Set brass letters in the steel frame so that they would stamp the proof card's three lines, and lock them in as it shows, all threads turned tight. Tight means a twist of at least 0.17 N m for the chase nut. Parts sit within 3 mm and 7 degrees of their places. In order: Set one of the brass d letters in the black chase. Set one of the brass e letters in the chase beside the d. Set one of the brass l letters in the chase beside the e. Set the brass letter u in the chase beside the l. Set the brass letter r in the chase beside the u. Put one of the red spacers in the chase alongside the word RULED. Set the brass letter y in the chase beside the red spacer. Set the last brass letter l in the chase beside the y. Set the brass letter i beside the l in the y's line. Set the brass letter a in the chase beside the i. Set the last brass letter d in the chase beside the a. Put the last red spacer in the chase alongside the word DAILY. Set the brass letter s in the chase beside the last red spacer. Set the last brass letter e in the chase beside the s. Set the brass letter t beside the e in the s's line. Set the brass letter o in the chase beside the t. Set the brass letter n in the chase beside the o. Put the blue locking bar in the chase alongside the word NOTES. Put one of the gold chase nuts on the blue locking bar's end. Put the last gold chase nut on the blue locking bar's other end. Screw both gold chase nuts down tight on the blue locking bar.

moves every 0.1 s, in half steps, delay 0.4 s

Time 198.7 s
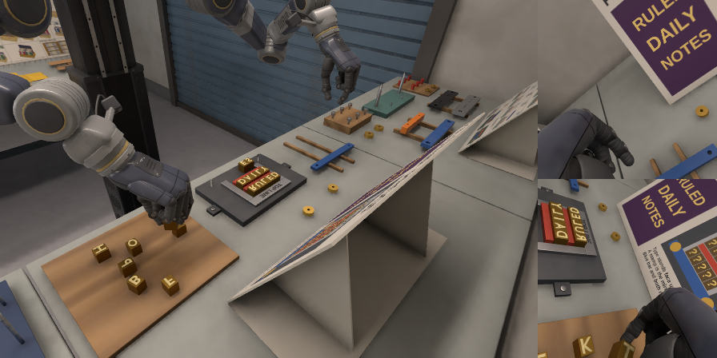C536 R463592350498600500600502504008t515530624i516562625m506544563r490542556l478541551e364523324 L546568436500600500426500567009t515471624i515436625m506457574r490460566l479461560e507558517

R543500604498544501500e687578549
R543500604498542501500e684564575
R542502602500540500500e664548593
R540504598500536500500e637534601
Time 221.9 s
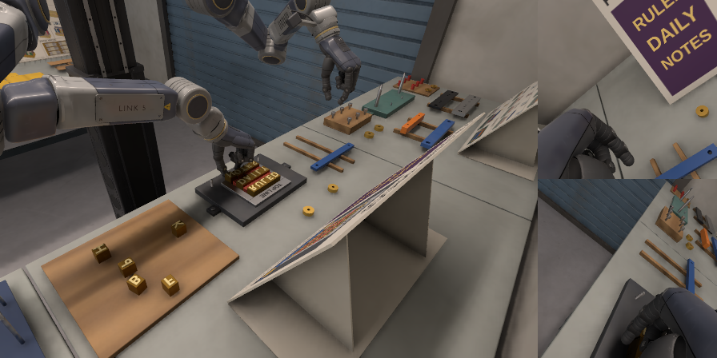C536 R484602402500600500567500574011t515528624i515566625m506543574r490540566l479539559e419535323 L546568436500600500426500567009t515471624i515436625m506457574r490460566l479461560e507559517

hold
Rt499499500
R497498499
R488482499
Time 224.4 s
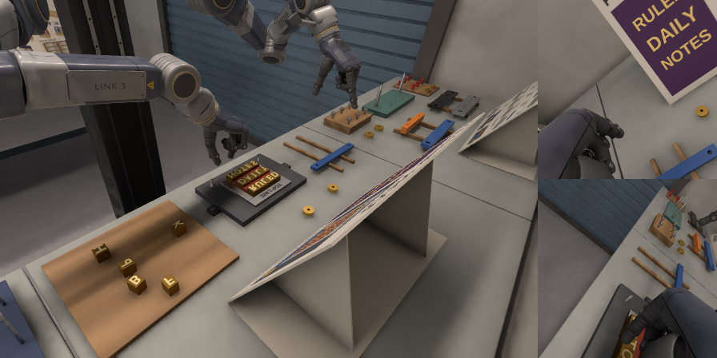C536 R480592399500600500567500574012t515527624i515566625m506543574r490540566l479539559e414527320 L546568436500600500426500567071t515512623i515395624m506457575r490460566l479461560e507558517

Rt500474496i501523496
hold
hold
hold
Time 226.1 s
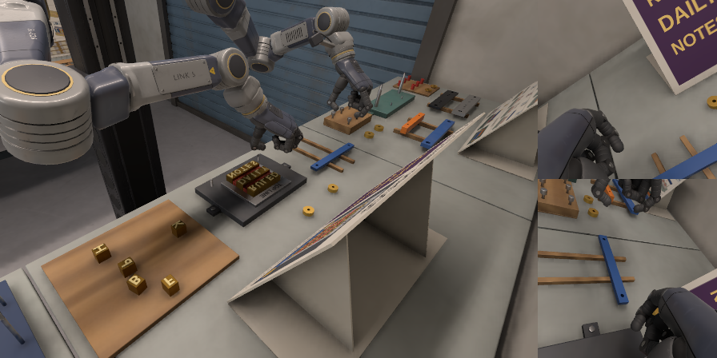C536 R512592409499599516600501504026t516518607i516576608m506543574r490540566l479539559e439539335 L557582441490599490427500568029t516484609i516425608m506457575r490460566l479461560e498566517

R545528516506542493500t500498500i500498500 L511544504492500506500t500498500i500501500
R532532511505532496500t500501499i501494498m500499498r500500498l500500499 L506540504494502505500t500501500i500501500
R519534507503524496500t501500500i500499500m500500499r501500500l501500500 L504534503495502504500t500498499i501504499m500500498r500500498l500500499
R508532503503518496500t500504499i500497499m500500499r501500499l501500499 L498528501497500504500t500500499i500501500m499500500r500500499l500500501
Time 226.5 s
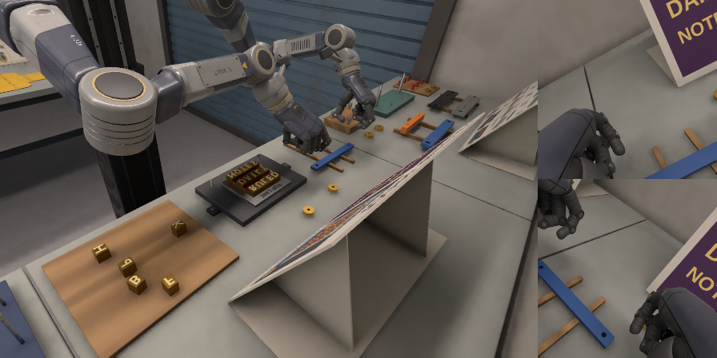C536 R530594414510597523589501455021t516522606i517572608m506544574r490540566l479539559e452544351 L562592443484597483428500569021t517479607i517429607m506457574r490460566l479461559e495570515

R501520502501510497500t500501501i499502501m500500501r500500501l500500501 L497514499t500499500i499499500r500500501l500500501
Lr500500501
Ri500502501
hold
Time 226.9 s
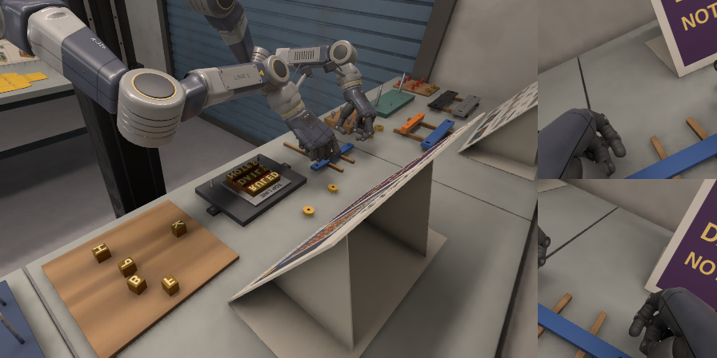C536 R538601417519595523575501434018t517523606i517569607m506543573r490540565l479539559e457548362 L564602444479595479428500570018t517478606i517431607m507457574r490460566l479461559e493573513

R497498499
hold
hold
hold
hold
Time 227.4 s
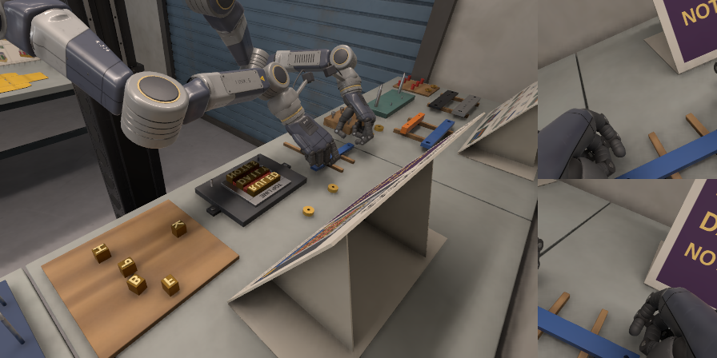C536 R539604417521595522572500431018t516524607i517570608m506543574r490540566l478539560e457549364 L564604443478595478428500569018t517477606i517430607m506457574r490460566l479461560e493574512

R497506499502502499500 L498504501
R497514499 L498514501
R497522499 L498522501e495502498
R498524501 L498524501e495502498
R498520501 L497520499e496504497
R496514500 L497514499
R496506500
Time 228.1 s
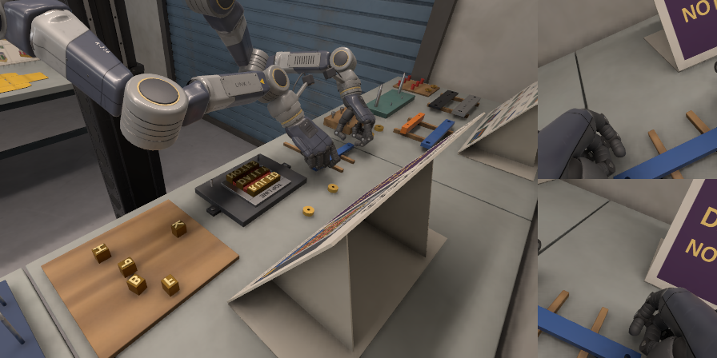C536 R539606417522595523571500430018t516524607i517570608m506543574r490540566l478539560e457550364 L564606443478595478428500569018t517477606i517430607m506457574r490460566l479461560e492574512

hold
hold
Rt501504500i500496500 Lt500496500i500504500
Rt501505500i500495500 Lt501495500
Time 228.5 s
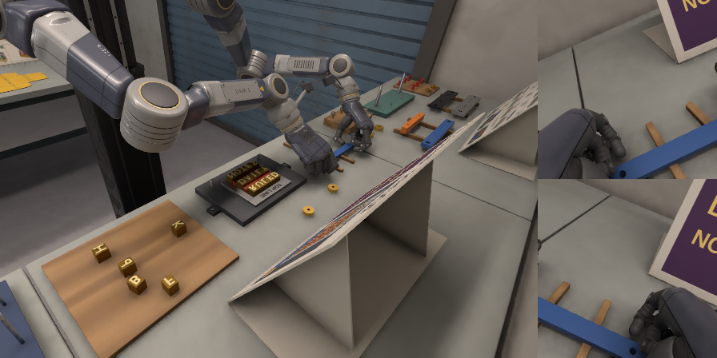C536 R539610417522595523571500430018t516524607i517570608m506543574r490540566l478539560e456552365 L564610444478595478428500569018t517477606i517430607m506457574r490460566l479461560e491575511

Ri501495500 Li501504500
Ri501495500 Li500505500
Ri501495500 Lt500498500
Rt500502500i500495500 Lt499503500i500505500
Rt500503500i500495500 Li500505500
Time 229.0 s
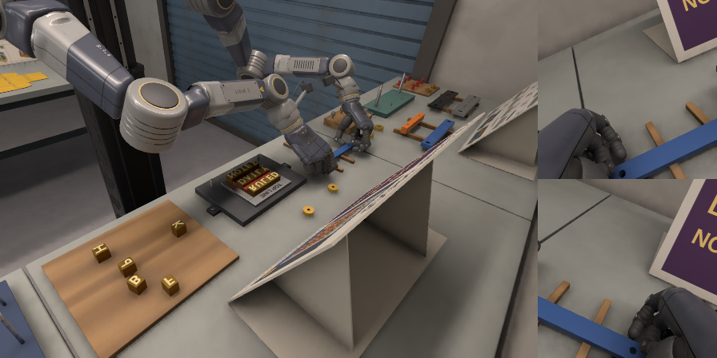C536 R539610417522595523571500430012t517528607i517567608m506543574r490540566l478539560e456552365 L564610444478595478428500569013t517473606i517433607m506457574r490460566l479461560e491575511

Rt500501499i500498499l501500499 Li501505500
Rt500504497i501495497m500500498r500500498l501500498 Lt500497499i500501499
Rt501508496i502492495m500500497r500500497l501500497 Lt501493498i501503497m500500498r500500498l501499498
Rt501508496m500500497r500500497 Lt501490497i501506496m501500497r500500497l501500497
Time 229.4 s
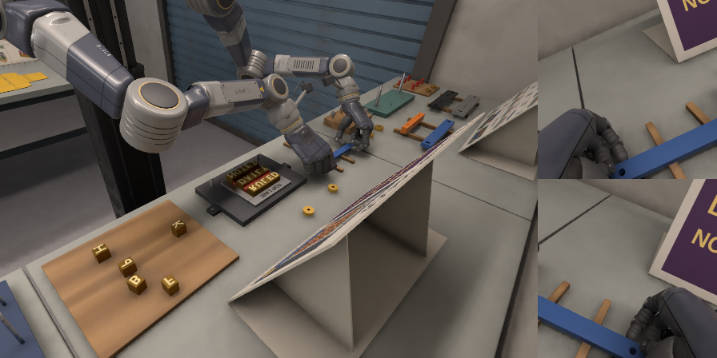C536 R539610417522595523571500430008t517529607i518562608m506543574r490540566l478539560e456552365 L564610444478595478428500569010t517473606i518438608m506457574r490460566l479461560e491575511

Rt501509496i502489495m500500497r500500497l501500497 Li501507496r500500497l501500497
R497496499m500500497r500500497 L496496500t501492497i502510496m500500497r500500497l501500497
R497482499m500500497r500500497l500500498 L496482500m500500497r500500497
R496466500m500500497r500500497l500500498e506484495 L495466498i502511495m500500497r500500497l500500498
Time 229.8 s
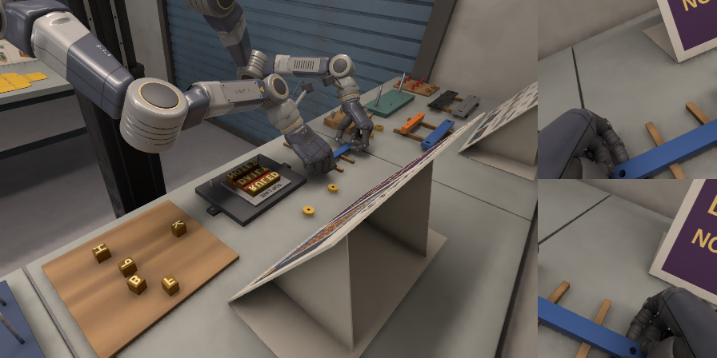C536 R539610417522595523571500430007t518530606i518561608m506543572r490540564l479539558e456552365 L564610444478595478428500569008t517471606i518440607m506457573r490460565l479461559e491575511

R488460497e505480487 L487460495m500500497r500500497l500500498
R479464492m500500497r500501497l500501498 L476464491
R465470488 L463470487m500500497r500499497l500499498
R454474482 L454476482
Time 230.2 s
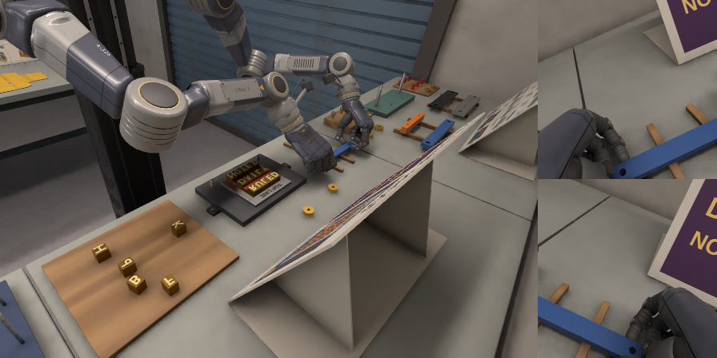C536 R539608417522595523571500430007t518531607i518561609m506543568r490540561l479539555e456552365 L564608444478595478428500569007t518470607i519439608m506457569r490460561l479461555e491575512

R441482479i502489494m500501498r500501499l500501499 L441482477
R433488476e469506457 L433488474500498500500i502510494m500499498r499499499l500499499e460518495
R439492478e470504461 L438492476
R449494482m500501499r499501499l500501499e475506470 L447496481
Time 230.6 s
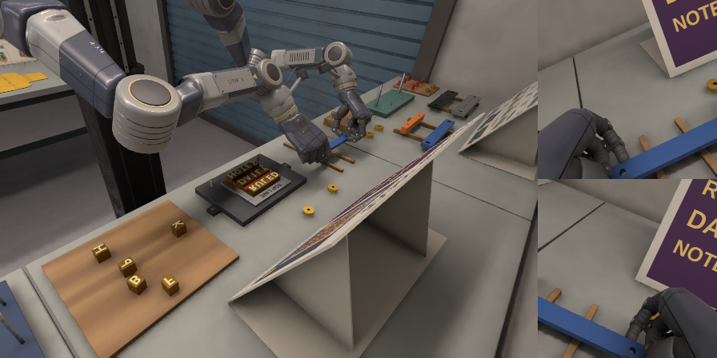C536 R533601415522595523571500430007t518531607i518561609m506544565r490540558l479540552e455550360 L559601442479595478428500569006t517469607i518439609m506457566r491459558l479460553e490574513

R456496486500498500500e475506474 L453498485m500499499r500499499l500499499e459538455
R456496486e475506474 L457496483e441564395
R451498481e469506473 L450496479500500500500e429570350
R445498477e467508472 L443500478e425552337
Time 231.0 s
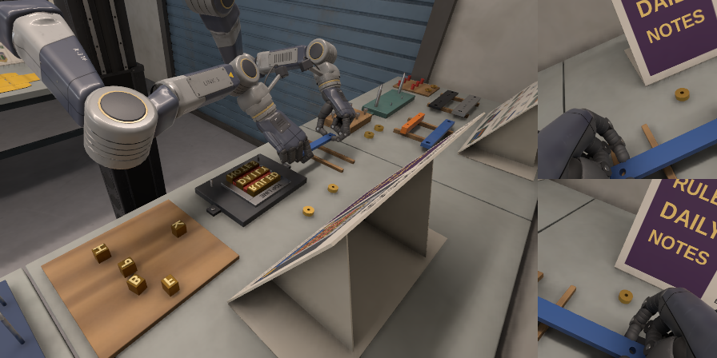C536 R521599410522595523571500430007t518531607i519561609m506545563r490541557l478541552e449551352 L546599437479595478427500569007t517469607i519439608m506456563r490458557l478459552e482578512

R441498479e464508471 L439500478e426526340
R437498479500498500500e459506469 L434500478500500500500e424502344
R431498475e450504464 L426500475e415480363
R423498472e442502461 L419500470501500502500e409466402
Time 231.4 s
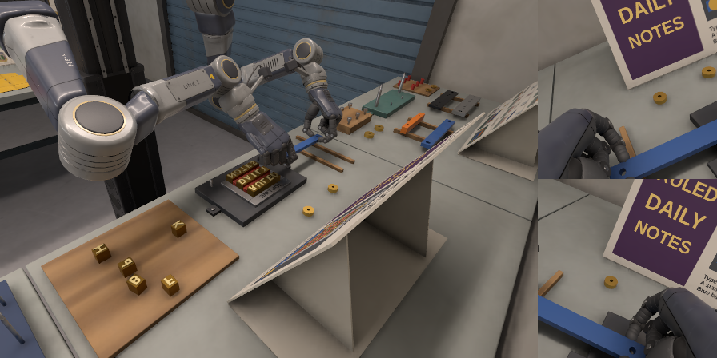C536 R511599406522595523572500431007t518531607i519561609m506545563r490542556l478542551e443553346 L536598433480595477427501568007t518469607i519439608m506455563r490458556l478458551e470589492

R414498468e434498458 L409502468e395454437
R412500469501498502500e427494459 L408502469503500501500e384442451
R418502472e429492463 L413504470
R429504476e439488469 L424508476
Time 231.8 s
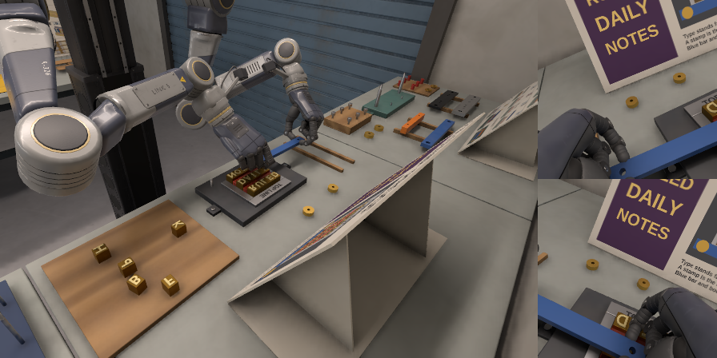C536 R497599401522595523573500431007t518531607i519561609m506545563r490542556l478542551e433554339 L523598427480595476426502567007t517469607i519439608m506455563r490458556l478458551e452590457

R450510484 L446514484
R472512493 L469516490
R488508499 L486510498
R499502503500498500500
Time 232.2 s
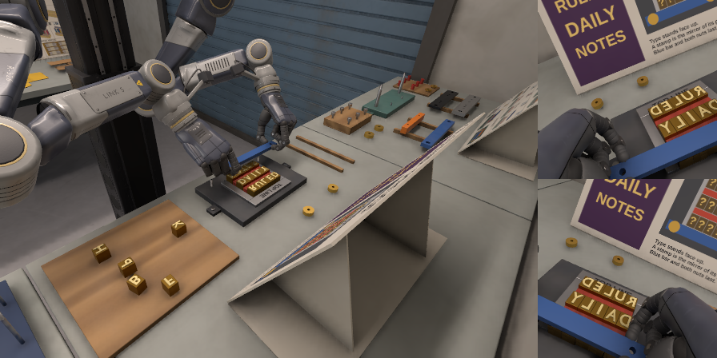C536 R479599394521595523573500432007t518531607i519561609m506545563r490542556l478542551e418553330 L504599421480595477426501567007t517469607i519439608m506455563r490458556l478458551e428578445

hold
R499498503
hold
R500502504 L498504501498498501500
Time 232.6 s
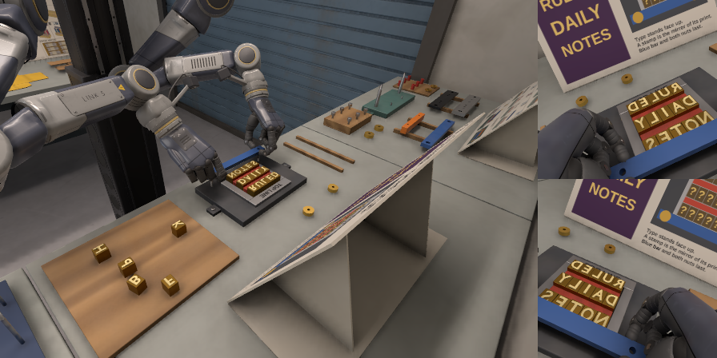C536 R474601392521595523573500432007t518531607i519561609m506545563r490542556l478542551e411552327 L499601419480595477426500567007t518469607i519439608m506455563r490458556l478458551e418569444

R503504505 L499508503
R503506505 L497510504
R500508504 L497510504
R499506503 L498508501
R501504502 L497506499
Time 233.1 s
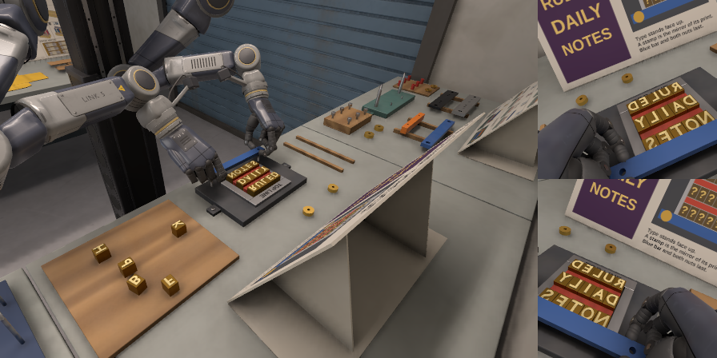C536 R474602392521595523573500432007t518531607i519561609m506545563r490542556l478542551e411552327 L499602419480595476425500566007t517469607i519439608m506455563r490458556l478458551e417569444

L500504500
R501500502 L500502500
R503500501 L499500498
R503502501 L499502498
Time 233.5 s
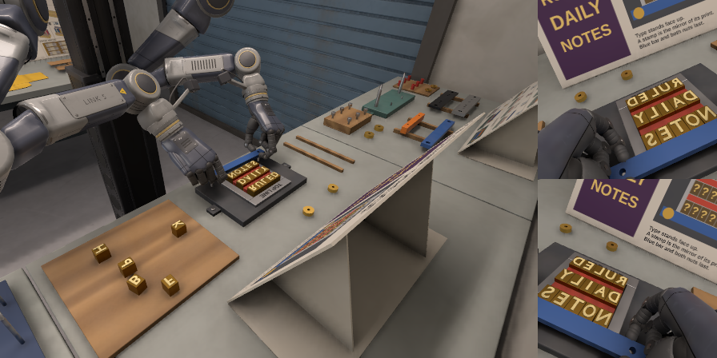C536 R474603392521595523574500432007t518531607i519561609m506545563r490542556l478542551e411552327 L499604419480595476425500566007t517469607i519439608m506455563r490458556l478458551e417569444

R501502502 L498504501
R500504504 L498504501
hold
hold
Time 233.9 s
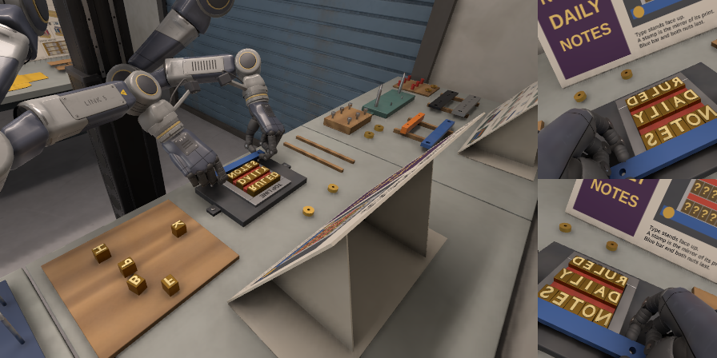C536 R474604392521595523574500432007t518531607i519561609m506545563r490542556l478542551e411552327 L499604419480595477425500566007t517469607i519439608m506455563r490458556l478458551e417569444

R499506503 L497508499
R499514503 L497516499
R499516503 L497518499
R499514503 L497516499
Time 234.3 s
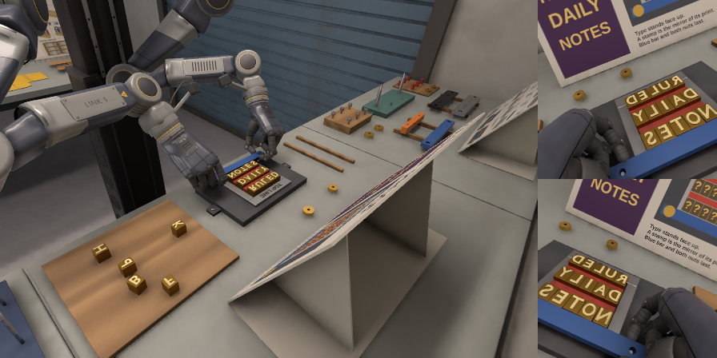C536 R474605392521595523574500432007t518531607i519561609m506545563r490542556l478542551e411553327 L499605419480595476425500566007t517469607i519439608m506455563r490458556l478458551e417569444

Re505498502
hold
R501500502498500501500 L497502499501500502500
Rt501508497i502488493r500501500
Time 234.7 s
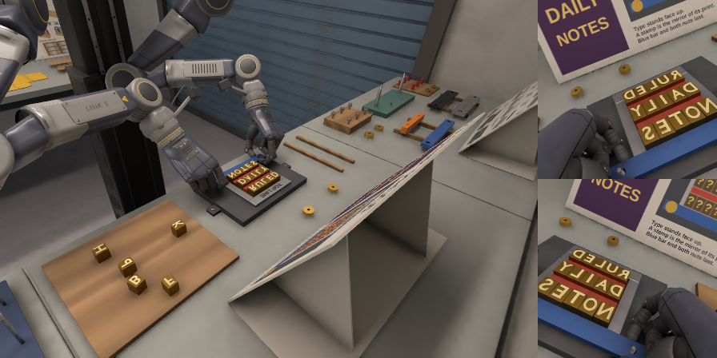C536 R474608392521595523574500432007t518531607i519561609m506545563r490542556l478542551e410553328 L499608419480595476425500566007t517469607i519439608m506455563r490458556l478458551e416568444

hold
Rt501506498i501491495 Lt500495497i500508496r500499500
Rt500502499i500497498 Lt500498499i500503499r500499500
Rt500499500i500501500r500499500 Lt500501500i500499500r500501500
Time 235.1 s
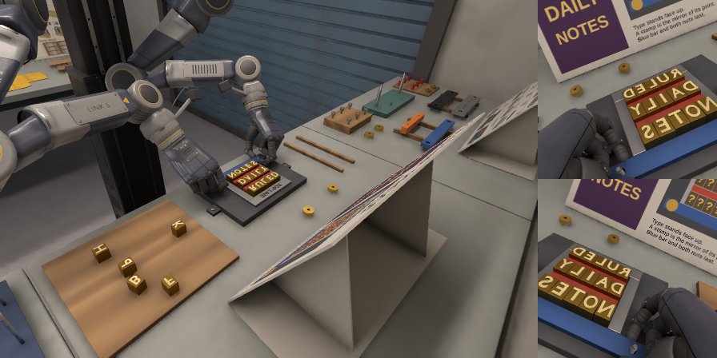C536 R474608392521595522573500432007t518531607i519561609m506545563r490542556l478542551e411553328 L499608419479595477425500566007t517469607i519439608m506455563r490458556l478458551e416568444

Rt500498500i500502500 Lt501503500i501498500r500501500
Rt500496501i500503500 Lt500504500i500497500
Rt500495500i500504499 Lt500505501i500496500
Rt499494500i498508499m500499505r500500503l501498503 Lt500507500i499493500m500501505r500500503l500502504
Rt499495499i498506499m500498507r500499504l500499503 Lt500507500m500501506r500501503l500501503
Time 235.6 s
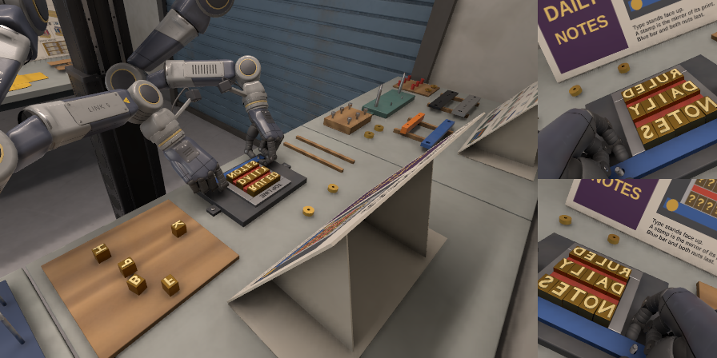C536 R474608392521595523573500432009t518530607i519562609m506545563r490542556l478542551e411553328 L499608419479595477425500566008t517470607i518438608m506455563r490458556l478458551e416568444

Rt500499499i499503500m500498507r500499507l501498505 Lm500500506r500501507l501502506
Rm500500506l500499503 Lt499503500i499498500m500500506l501500503
R498496501t500501500m500500505r500500504 L501498502t499500500m500500505l500500503
R498480501r500500502l500500502 L501482502i499501500m500501504r500500503l500501503e504500494
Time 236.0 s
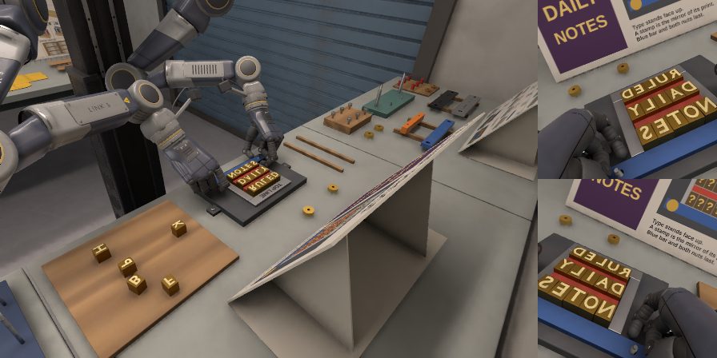C536 R474608392521595523574500432018t517524607i518569608m506544565r490541558l478541552e411553328 L499608419479595477425500566017t517476606i518432608m506456565r490458558l478459553e416568444

R500464500r500500502 L501464502t500496499i500504498m500500501r500500501l500501501e506502493
R497460499498500501500 L503458505501500497500t501494499i501506498m500500497r500500497l501500498e508508498
R495462494495500504500r500500501l501500502 L508460507505500496500t501498500i500499500m500500501r500500501l501500501e513516505
R488464479489500510500 L522464514511500490500e525528510
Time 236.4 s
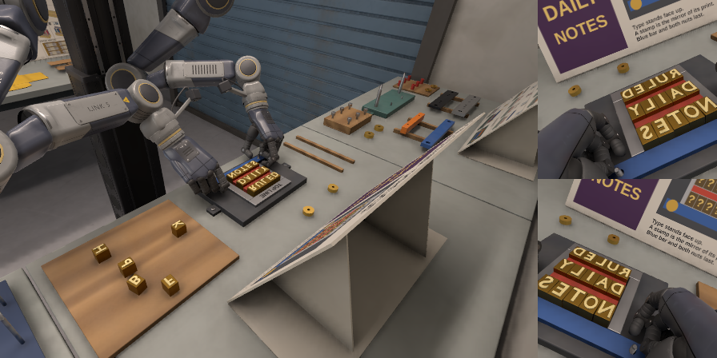C536 R474608392521595522573500432018t517524606i517570608m506543573r490540564l478540556e411553328 L499608419479595477425500566022t516479606i517429608m506456573r490459564l478460557e416568444

R483468464483500515500 L534468521517500485500r500500502l500500502e538538515
R478468453476498520500 L545468530522502481500r500500501l500500501e551550524
R475466448474498524500 L550466531525502477500e563554530
R479472457480500518500 L544472528520502482500e561544526
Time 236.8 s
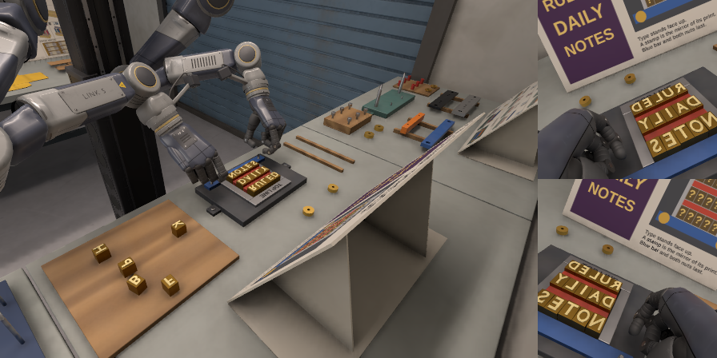C536 R473599390519596520573500432018t517524607i517570608m506543574r490540566l479540559e412551327 L500599420482596479425500566016t517475606i517432607m506457573r490460564l479461558e418570444

R484482470488500512500 L530482521513500490500e550532521
R490492485 L515490513506500495500
R496496495496500502500
R498498501
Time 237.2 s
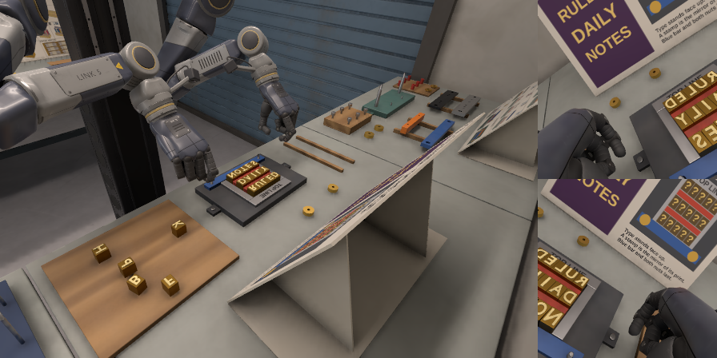C536 R468592379504600504574500433018t517524607i517570608m506543574r490540566l479540559e414543324 L511592426496600496426500567018t517476606i517430607m506457575r490459566l479461560e428579449

hold
hold
hold
R502500504
